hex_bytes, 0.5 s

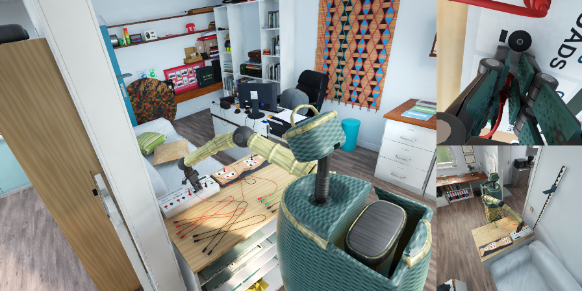R -283 1049 1353, 21 97 14, -56 0 83, 11. Base. Camera 1954, -6 48 88, 99 13 0

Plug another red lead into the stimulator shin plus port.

8058017F98077F97FDC8E800800800
